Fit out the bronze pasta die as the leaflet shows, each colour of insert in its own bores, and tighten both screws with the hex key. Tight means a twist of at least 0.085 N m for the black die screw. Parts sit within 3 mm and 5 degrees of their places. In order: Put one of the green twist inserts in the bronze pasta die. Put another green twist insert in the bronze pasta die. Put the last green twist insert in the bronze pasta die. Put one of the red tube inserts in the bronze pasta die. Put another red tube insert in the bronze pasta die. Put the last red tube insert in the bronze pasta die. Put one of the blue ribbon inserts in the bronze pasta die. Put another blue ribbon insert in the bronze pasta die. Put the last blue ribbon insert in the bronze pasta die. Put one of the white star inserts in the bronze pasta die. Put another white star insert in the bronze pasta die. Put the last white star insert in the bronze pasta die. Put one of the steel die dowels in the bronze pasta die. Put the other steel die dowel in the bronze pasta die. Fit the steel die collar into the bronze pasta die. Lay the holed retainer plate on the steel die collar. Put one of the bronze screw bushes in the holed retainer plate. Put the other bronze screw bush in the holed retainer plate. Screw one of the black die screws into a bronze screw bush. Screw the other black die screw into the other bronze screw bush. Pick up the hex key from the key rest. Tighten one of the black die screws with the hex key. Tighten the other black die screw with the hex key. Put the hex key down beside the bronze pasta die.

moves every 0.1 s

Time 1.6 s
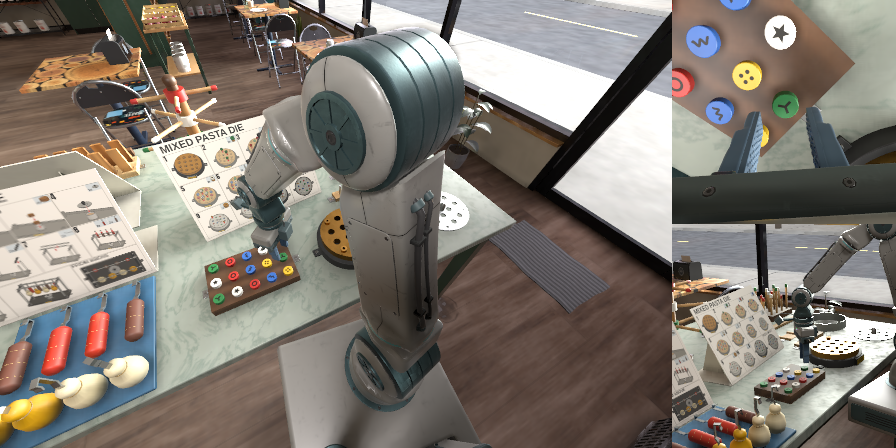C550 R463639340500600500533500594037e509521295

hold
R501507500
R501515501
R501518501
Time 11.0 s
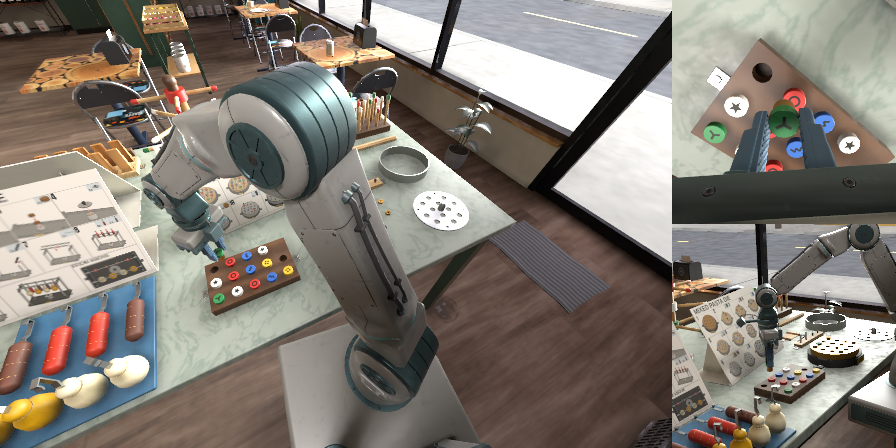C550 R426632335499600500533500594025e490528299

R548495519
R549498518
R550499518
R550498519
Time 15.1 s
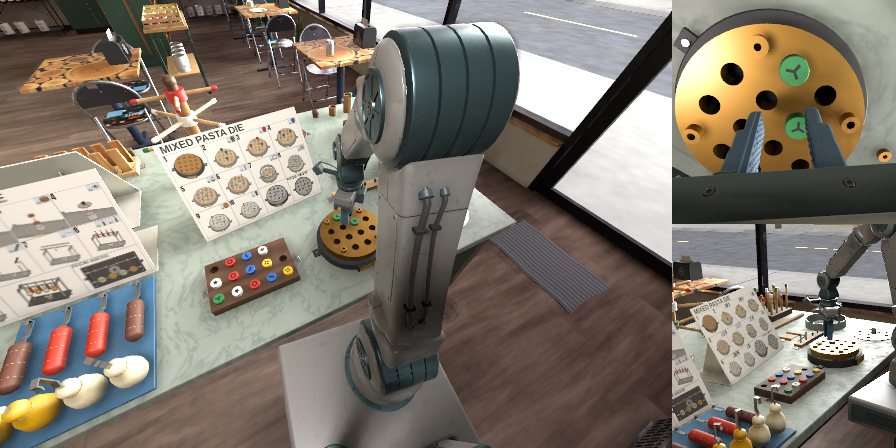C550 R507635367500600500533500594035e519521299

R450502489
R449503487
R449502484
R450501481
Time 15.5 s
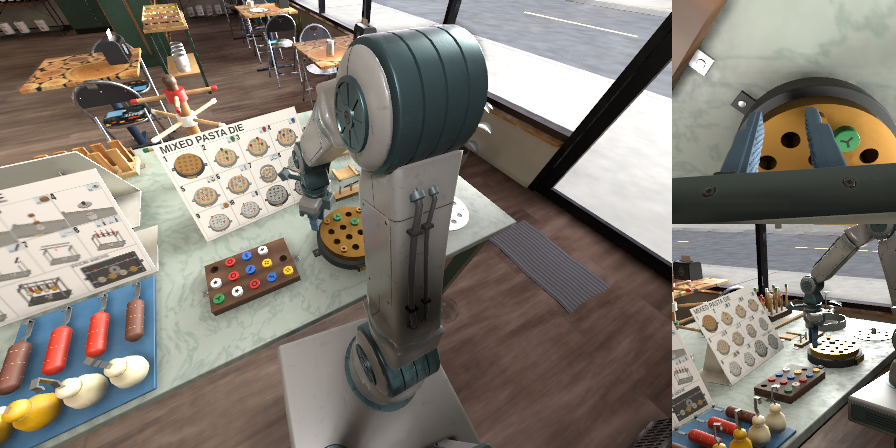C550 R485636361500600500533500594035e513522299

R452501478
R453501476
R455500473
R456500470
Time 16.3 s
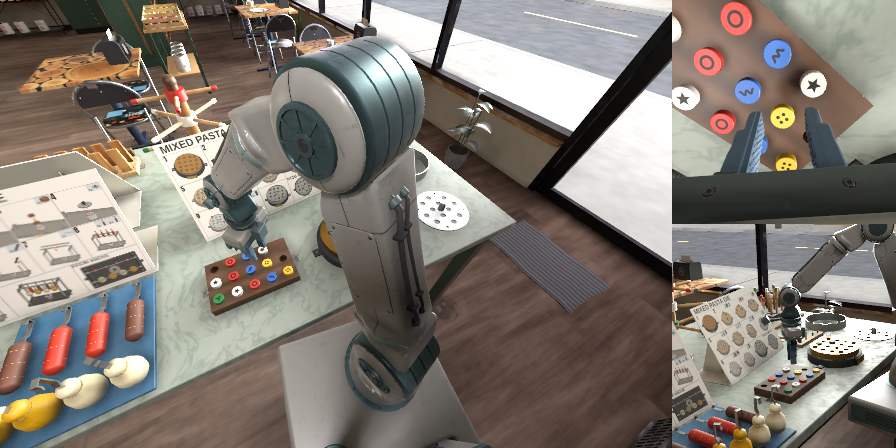C550 R446636336500600500533500594035e502523295

R467500459500499500500
R468500458
R470501459e485503488
R474504463e484504490
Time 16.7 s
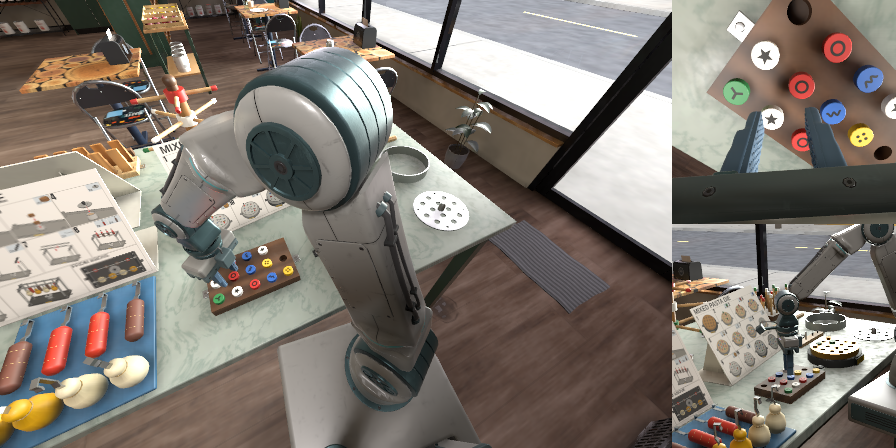C550 R432636318500600500533500595035e496524291

R481509472
R490515486
R497515495
hold
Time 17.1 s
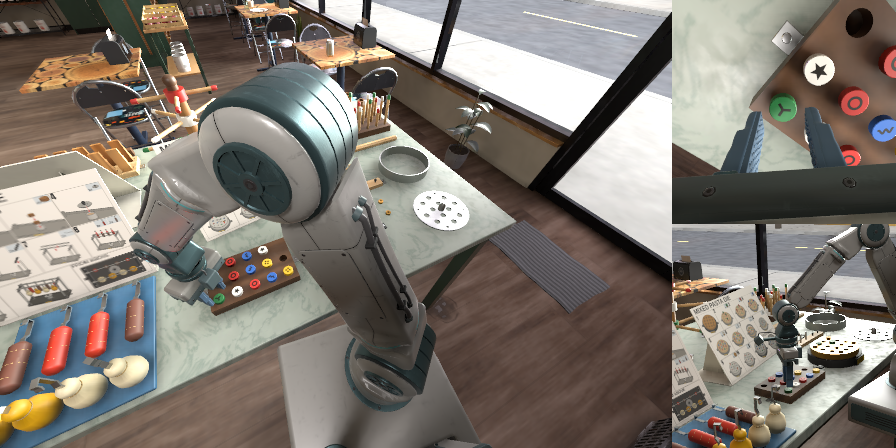C550 R426642310500600500533500595035e490526290

R500501500
hold
hold
R500505500
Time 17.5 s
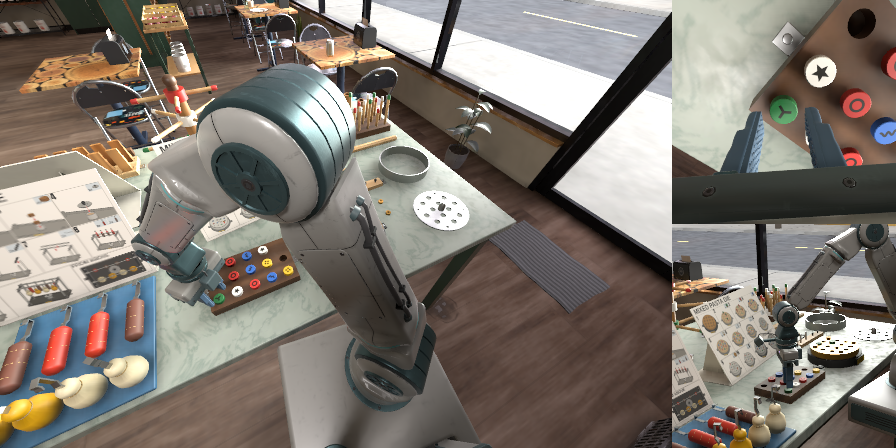C550 R426642310500600500532500595035e490526291

R500510500
R500511500
R500510500
R500507500
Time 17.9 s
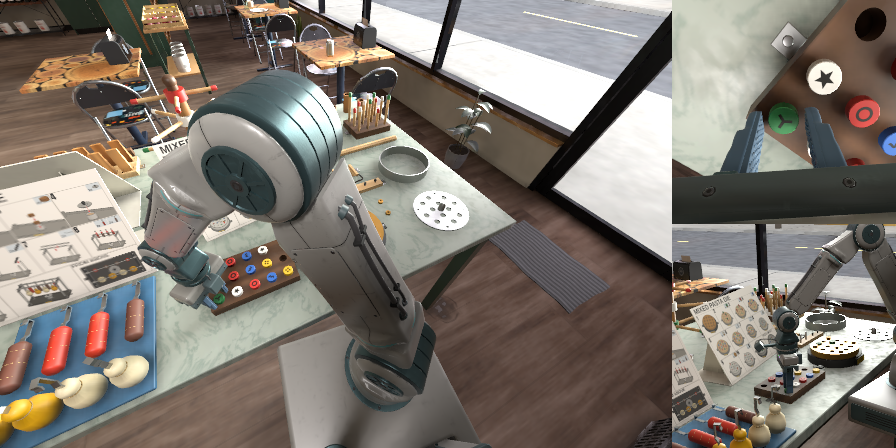C550 R426647310500600500532500595035e487528292

R500504500
hold
hold
R500500500500500500475
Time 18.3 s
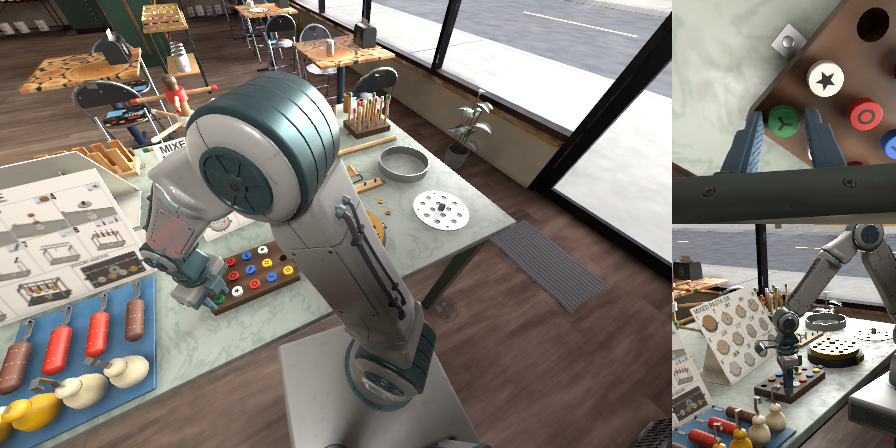C550 R426647310500600500532500595035e487528292

hold
hold
hold
R500498500
R500490500
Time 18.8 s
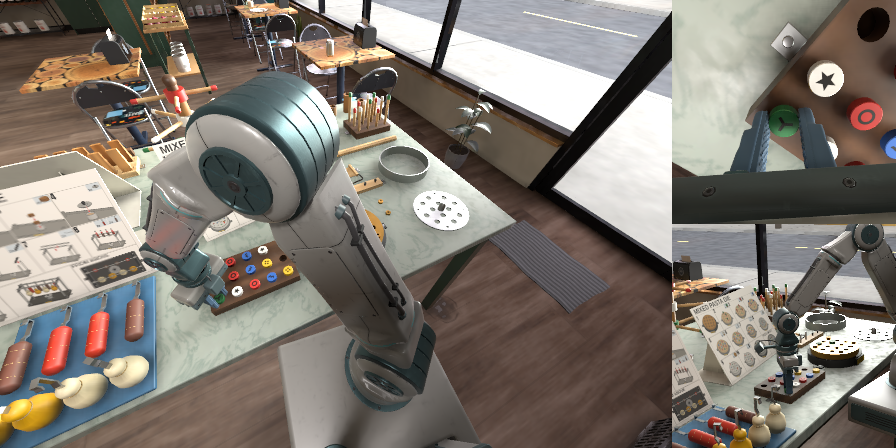C550 R426647310500600500532500595024e487528292

R501480501
R509468504
R518462508
R532471513
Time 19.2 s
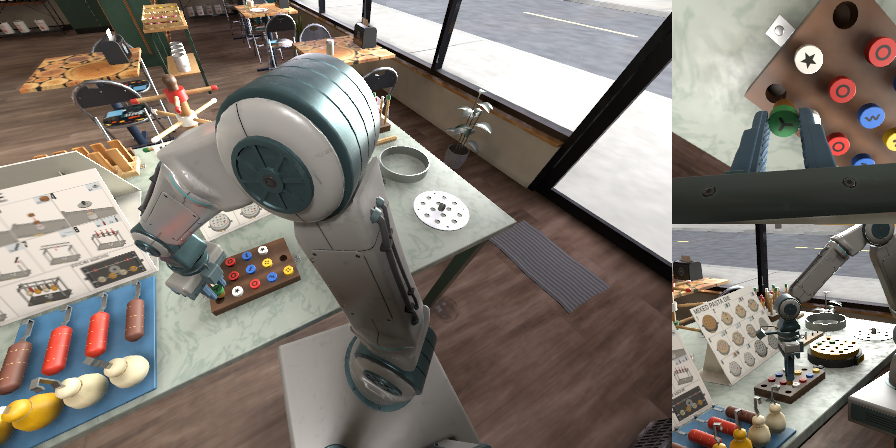C550 R430635311499600500532500595024e497523288

R543486518
R547495520
R548497520
R549498521
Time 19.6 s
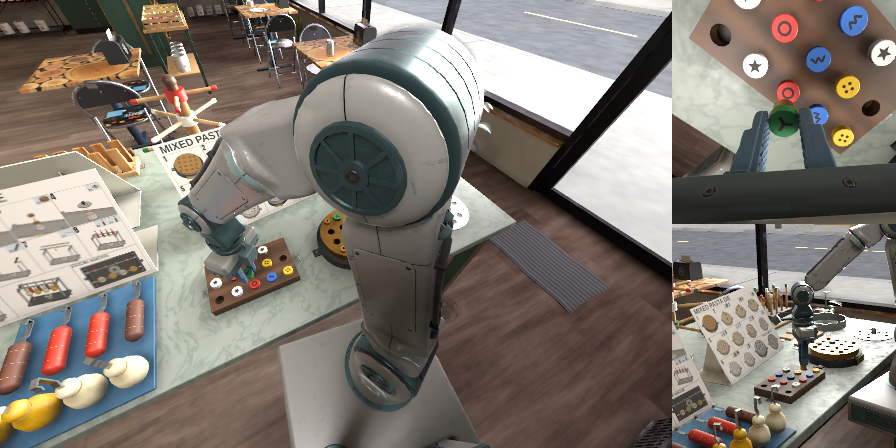C550 R450631320499600500532500595024e510519284

R549498521
R549498520
R549499520
R549499521
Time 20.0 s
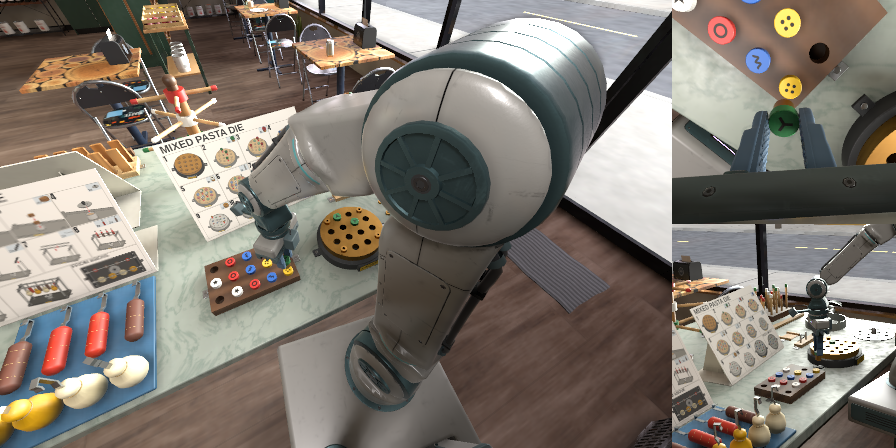C550 R471630328499600500532500595024e520518279

R548498521
R548498520
R549498520
R549498521
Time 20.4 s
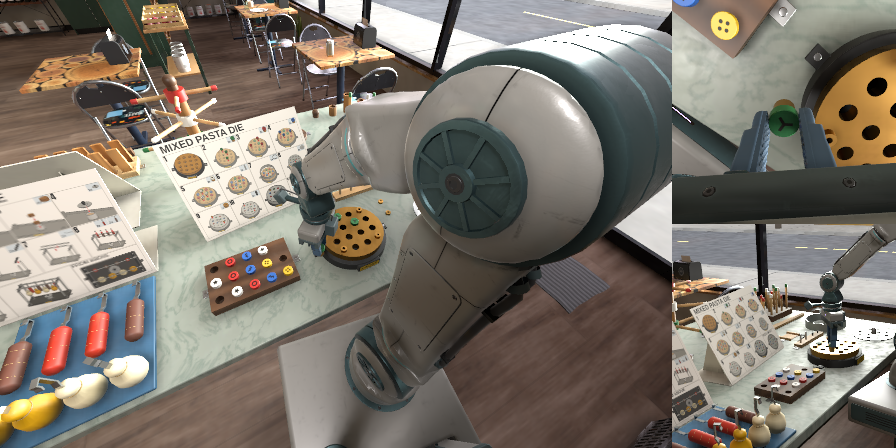C550 R493630337499600500532500595024e526517276

R549498521
R548499521
R547499521
R543503519
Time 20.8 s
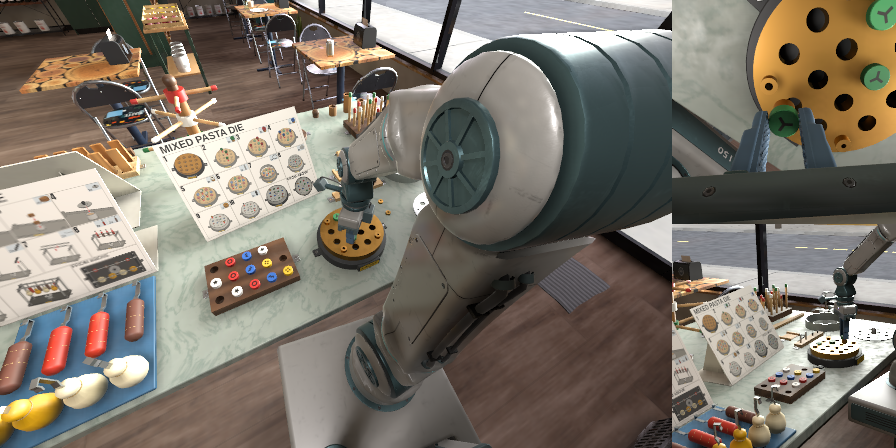C550 R514629346500600500532500595024e527517277

R535508515
R521513510
R508516505
R501511501
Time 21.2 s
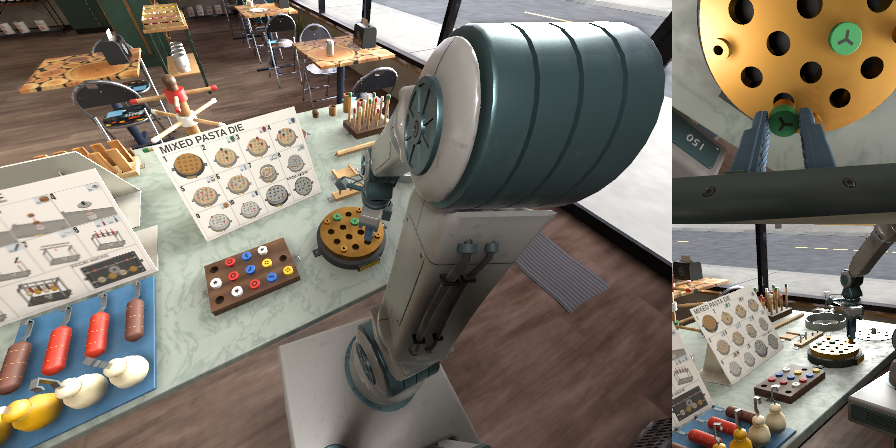C550 R524634350500600500532500595024e525518284

hold
hold
R500500500500500501500
R500500500
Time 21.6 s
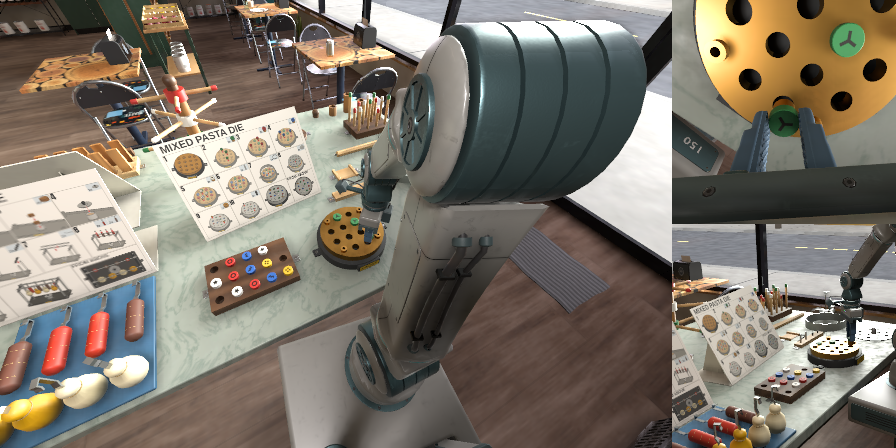C550 R524635350500600500532500595024e525518285

hold
hold
R499502500
R499505500
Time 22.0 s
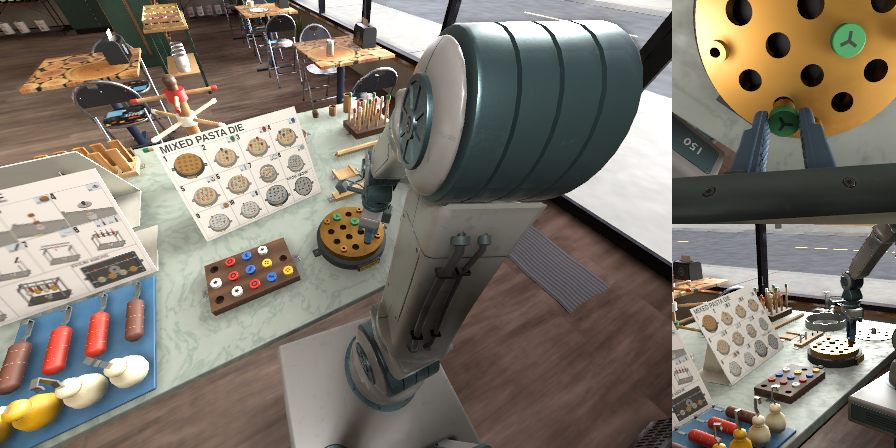C550 R524636350499600500533500595024e525518285

R500508500
R500511499
R500512500
R500511500
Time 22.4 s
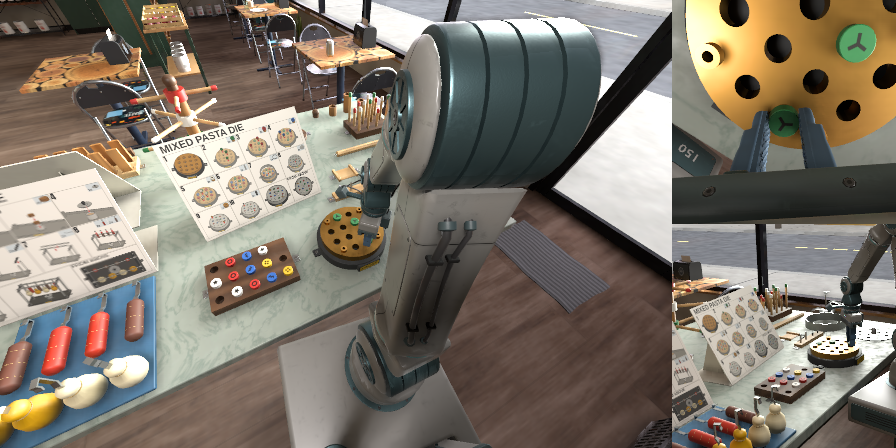C550 R524641350499600500532500595024e523519289

R501506500
hold
R500500500
hold
R500500500500500500510
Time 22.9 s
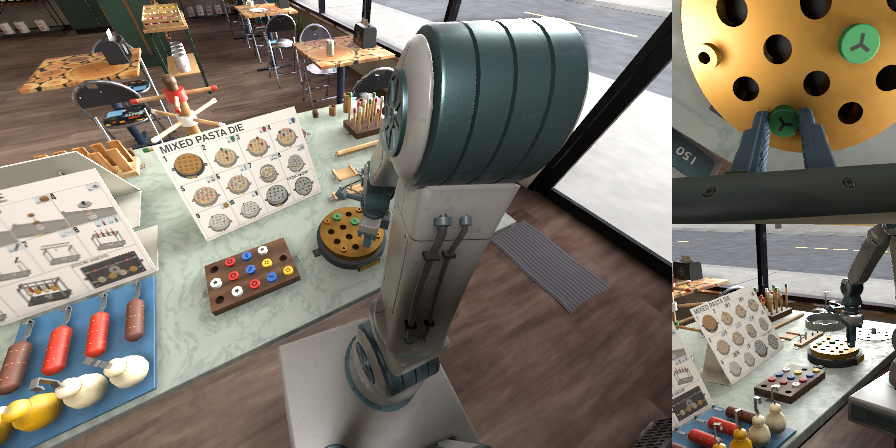C550 R524642350499600500532500595024e523519290

hold
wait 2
R500499500
R500491500
R498483499
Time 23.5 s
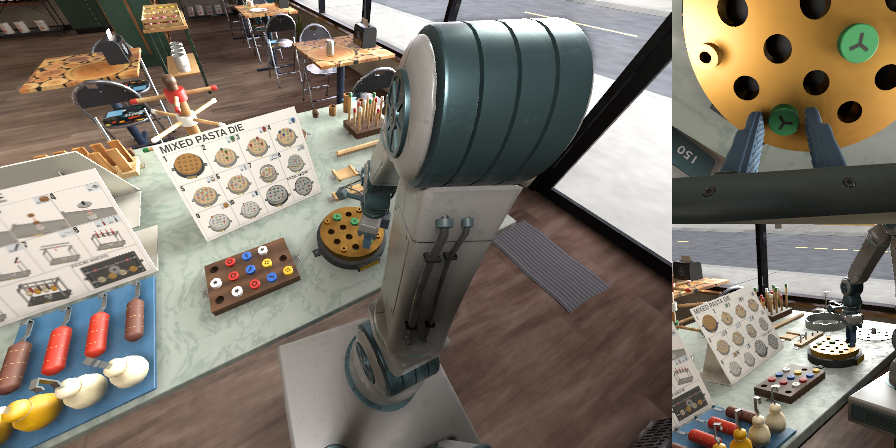C550 R524640350499600500533500595034e523519288

R489483496
R478487492
R465493486
R457498482
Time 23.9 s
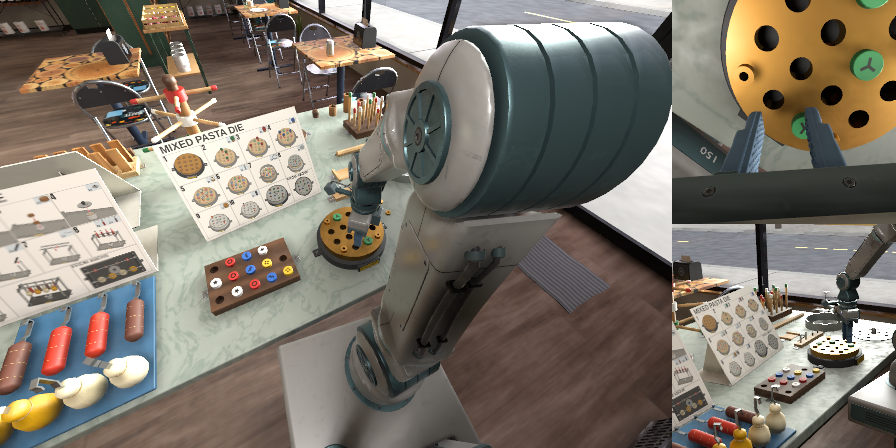C550 R515634347499600500533500595034e525518281

R453501481
R452502481
R452501481500500500500
R452501481
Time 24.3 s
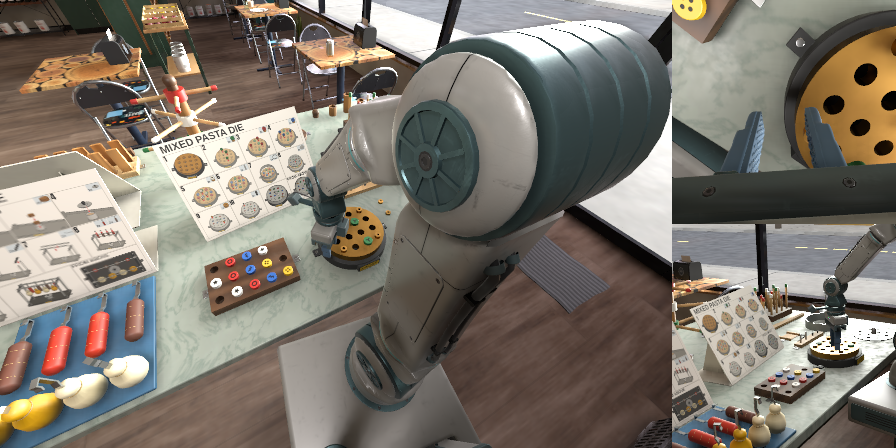C550 R494635338500600500533500595034e523518280

R452501481
R452501481
R452501481
R452501481
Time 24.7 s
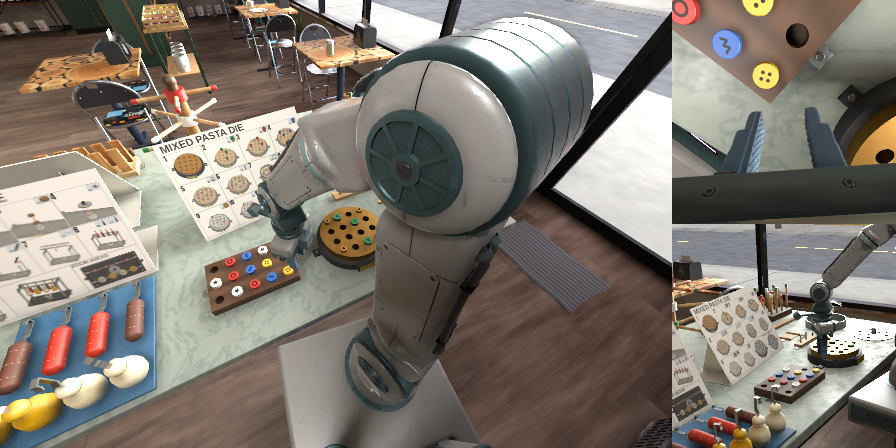C550 R473635330500600501533499595034e518518282

R453502481
R454502482
R457504483
R464508485
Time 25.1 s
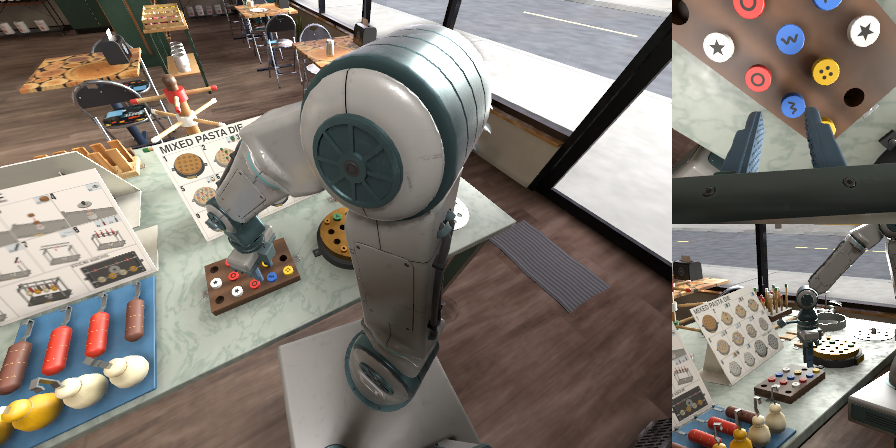C550 R453636322500600500533500595034e508520286

R478513491
R491516497e484505505
R498511500500501500500
hold
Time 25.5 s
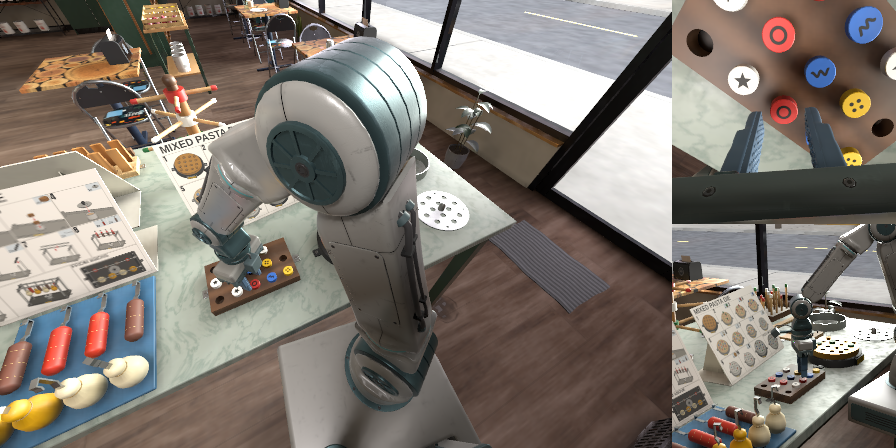C550 R447642320500600500533500594034e502522289

hold
hold
R501505500
R501510500
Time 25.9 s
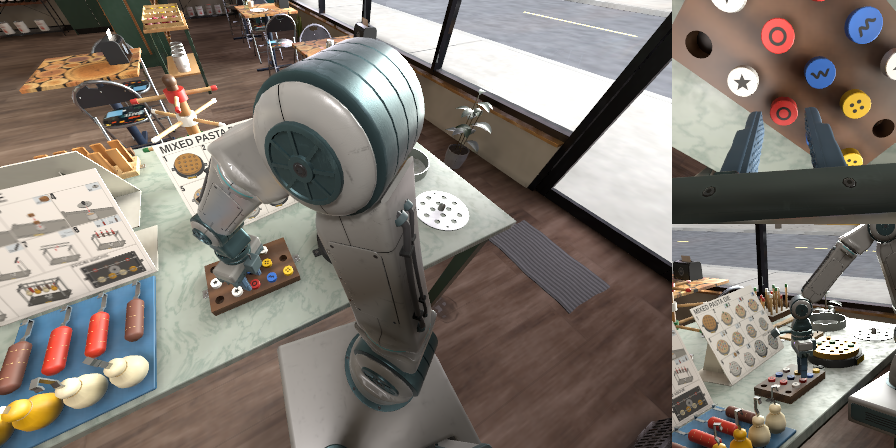C550 R447643320500600500533500594034e501522289

R501511500
R501510500
R501507500
R500504500
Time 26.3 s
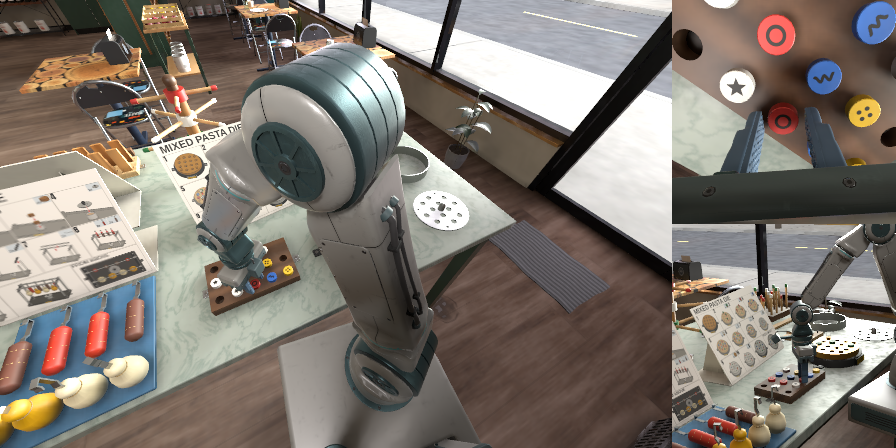C550 R447647320500600500533500594034e499523291

hold
hold
R501500500500500501476
hold
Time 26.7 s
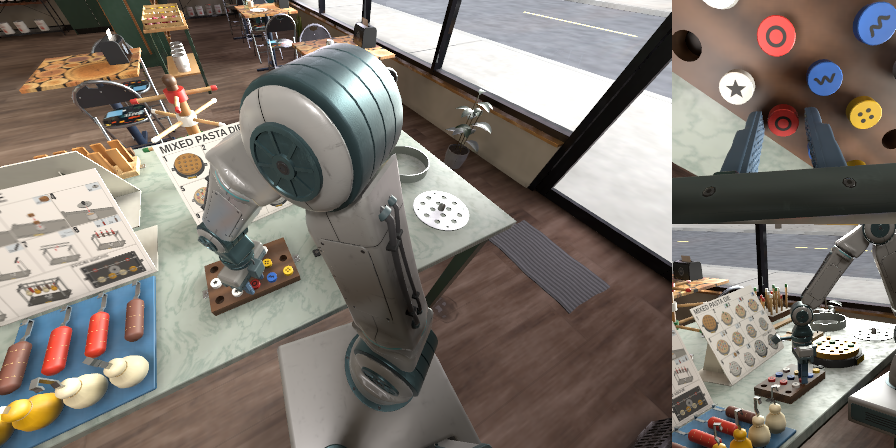C550 R447647320499600500533500594026e499523291

hold
hold
R500498500
R500490500
R501479501
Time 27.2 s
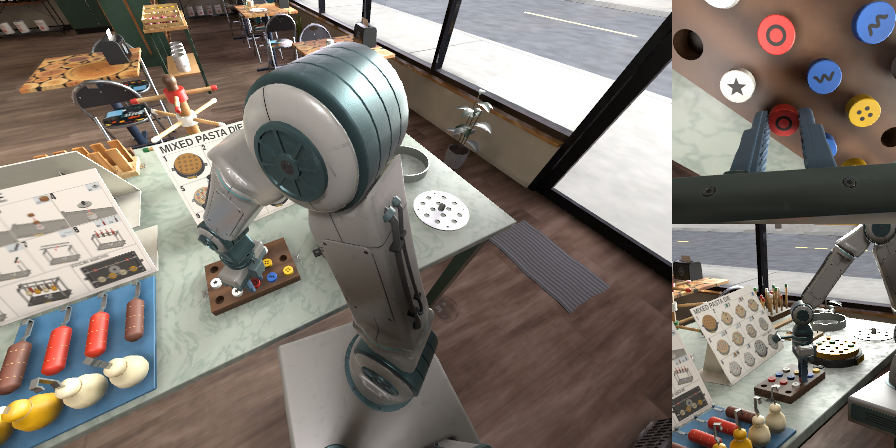C550 R447646320499600500533500594025e500523290

R509467505
R519461512
R532471519
R542486524
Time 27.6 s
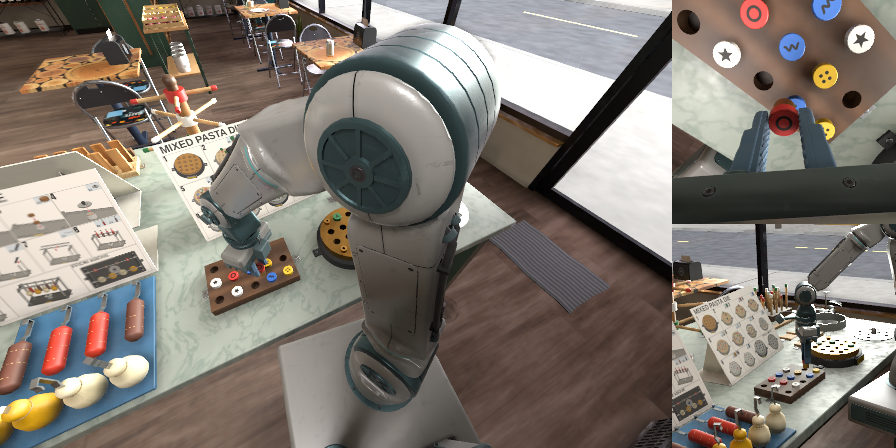C550 R455632325499600500533500594024e512519284

R547494526
R548497527
R548498527
R547498527
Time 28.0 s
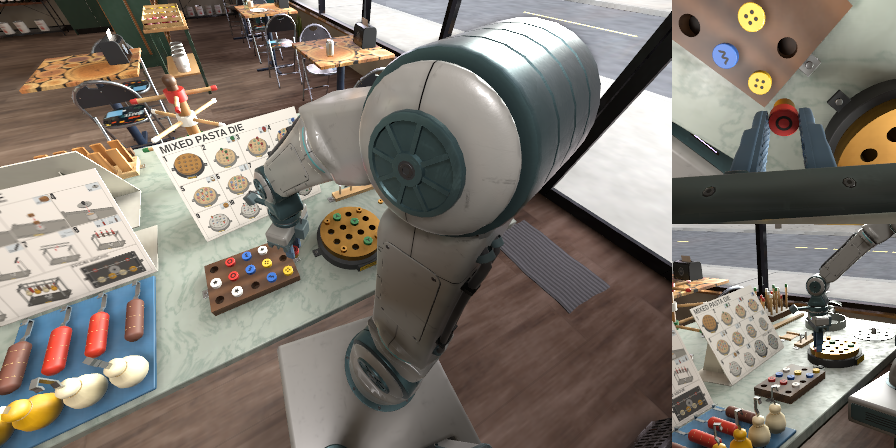C550 R476630336499600500533500594024e520518281

R547498527
R547498527
R543501524
R535506520
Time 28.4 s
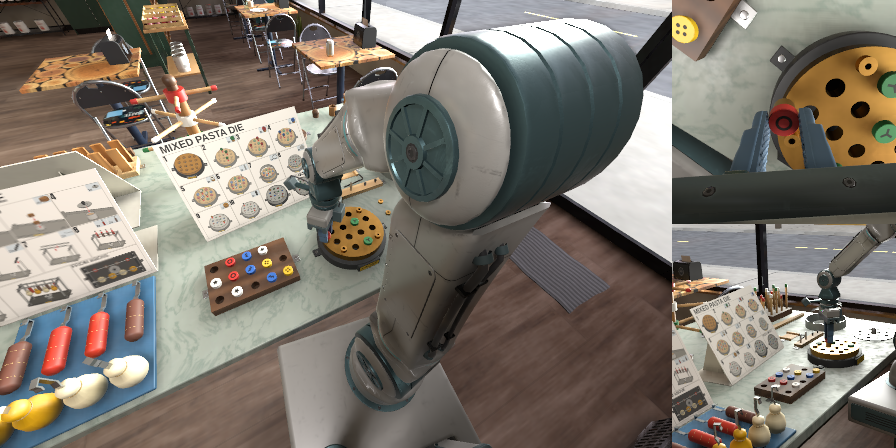C550 R496630347499600500533500594024e522518282

R521513512
R508517505
R502511501
hold
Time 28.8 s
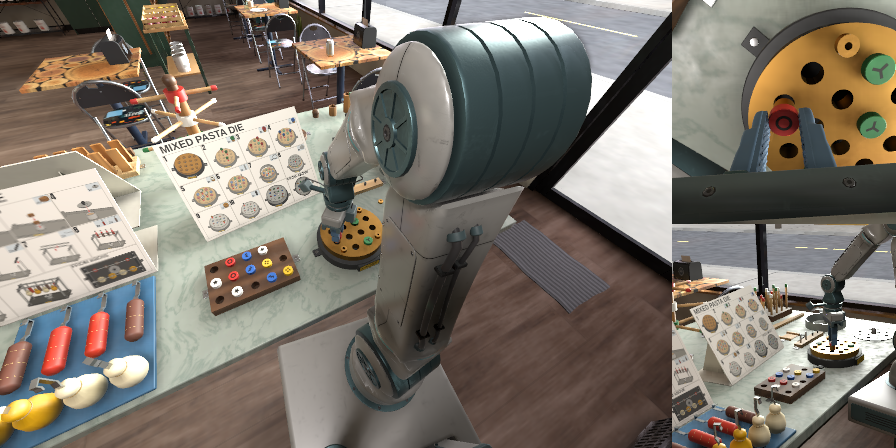C550 R502635350500600500533500594024e521519287

R500500500
hold
hold
hold
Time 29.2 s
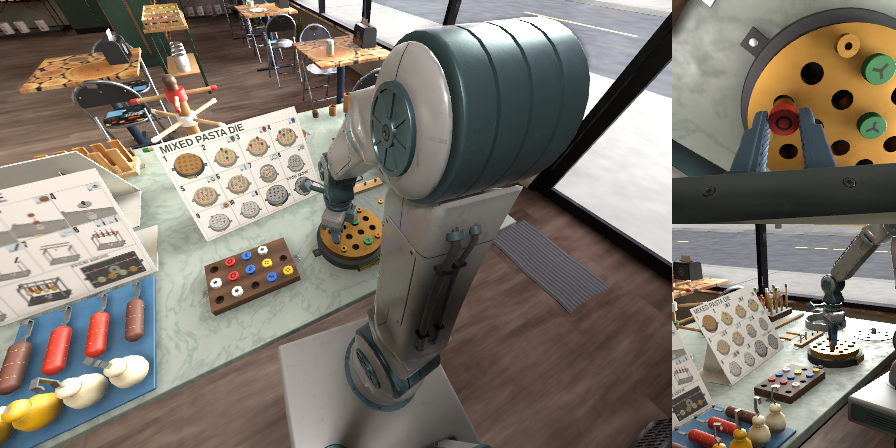C550 R502635350500600500533500594024e520519287

R499502500
R498505500
R499508500
R500510500
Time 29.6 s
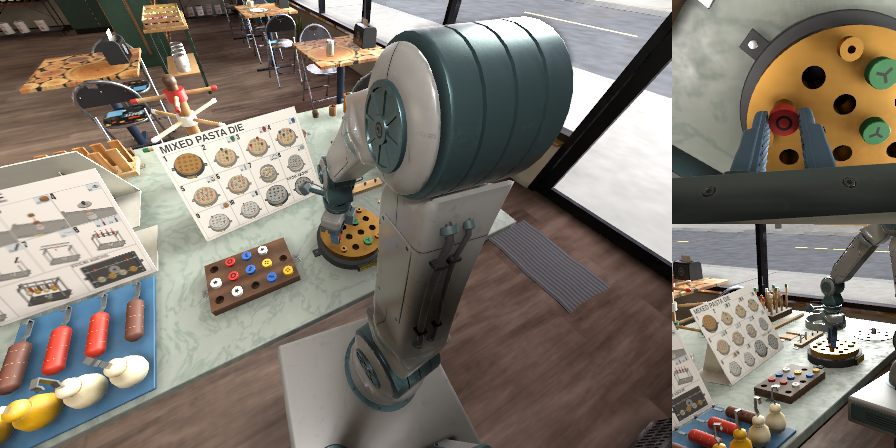C550 R502638351500600500533500594024e519519288

R500513500
R500512500
R500506500
hold
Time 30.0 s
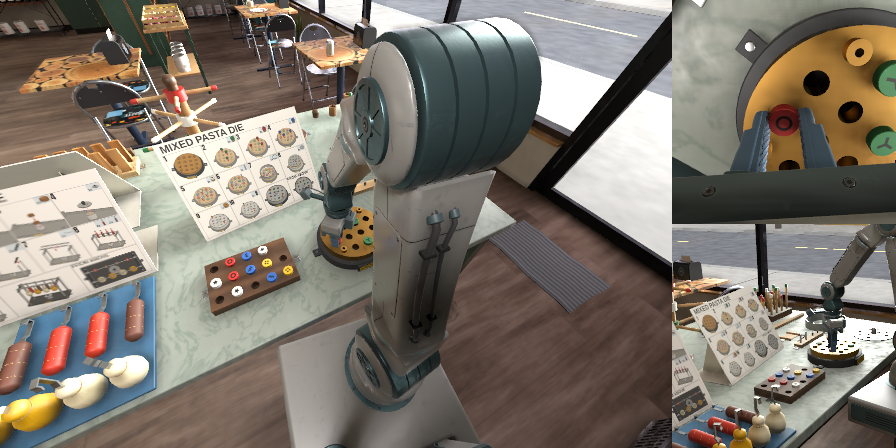C550 R502641351500600500533500594024e518520292

hold
R500501500500499500510
hold
hold
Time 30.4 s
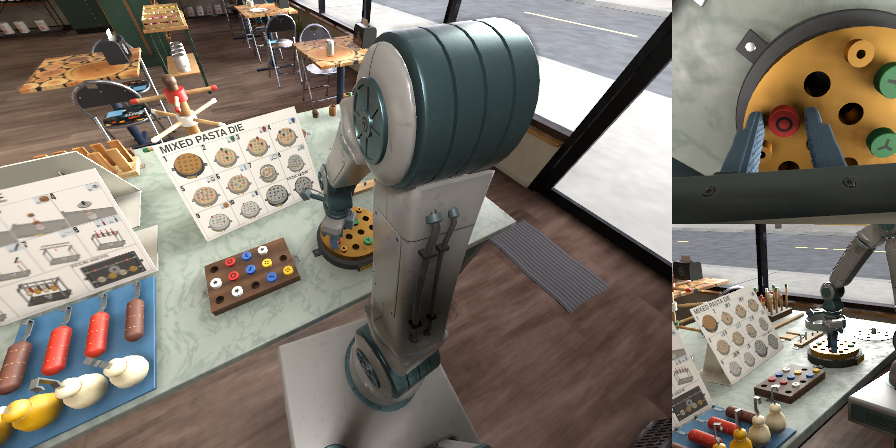C550 R502642351500600500533500595034e518520292

hold
R500494500
R500486500
R494482498
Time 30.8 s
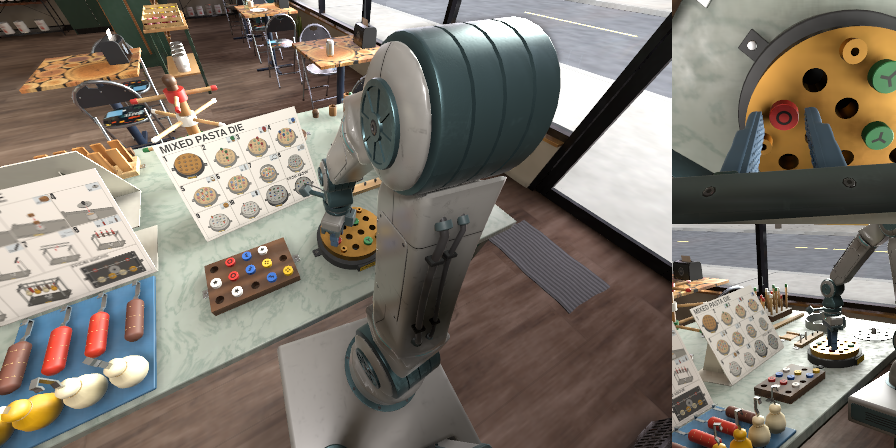C550 R501638350500600501533500595034e519519290

R483484494
R469490489
R458496485
R452500482
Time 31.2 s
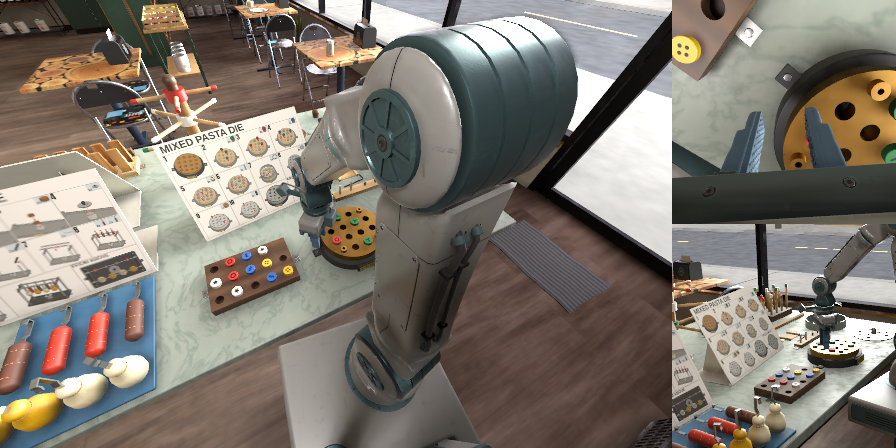C550 R487634345500600501533499595034e519519286

R450502482
R450502482
R451501482
R451501482
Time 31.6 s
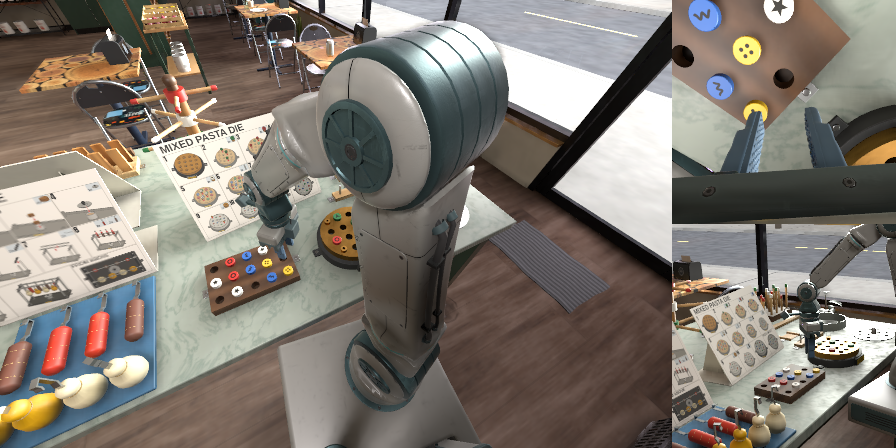C550 R465635337500600501533499595034e512520288

R450502482
R450502482
R451501482
R453502483e472508503
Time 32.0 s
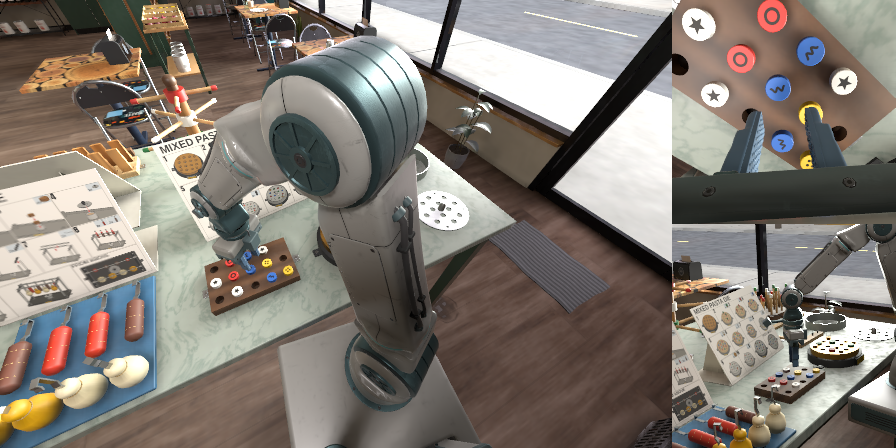C550 R443635330500600500533500595034e502522291

R457506485
R468511488
R485516494
R496514499
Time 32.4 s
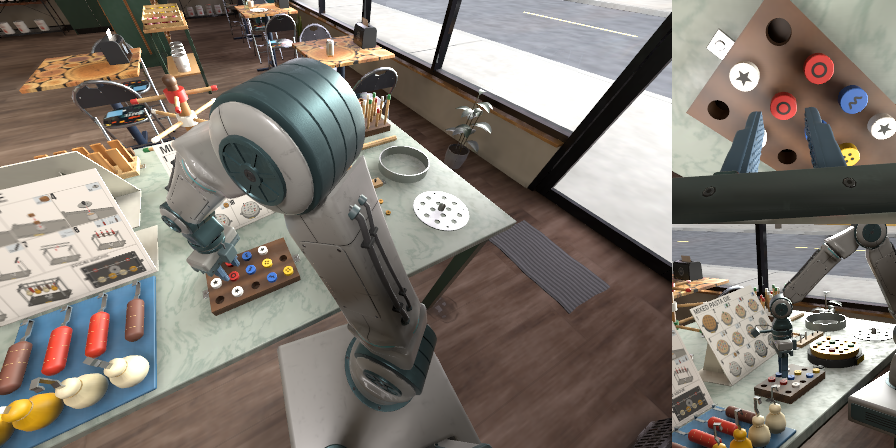C550 R432641325500600500533500595034e492526293

R500507500
hold
hold
hold
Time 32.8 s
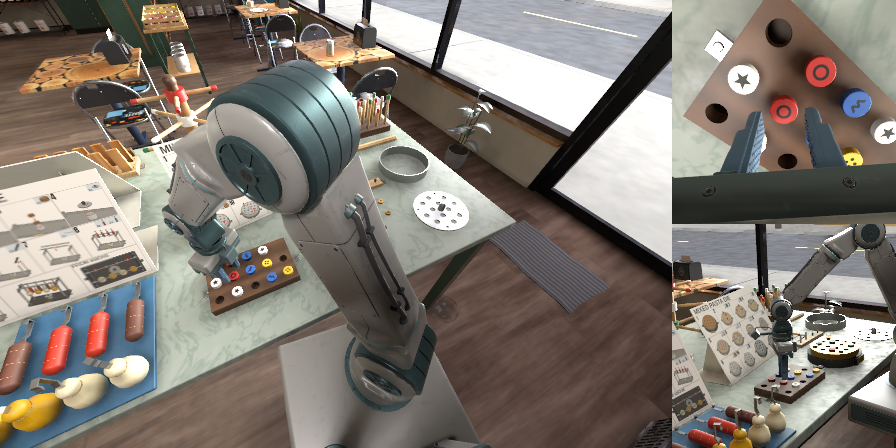C550 R431642326499600500533500595034e491527293

R500504500
R500509500
R500512500
R500511500
